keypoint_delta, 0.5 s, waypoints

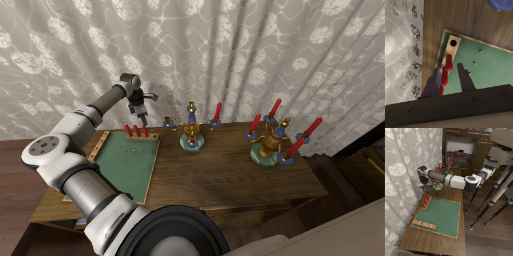R -257 516 537, 0 100 0, 47 0 -89, 34. Base. Camera 1444, 0 73 69, 100 0 0

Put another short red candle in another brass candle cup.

R487514495499500500499500500 B500500500
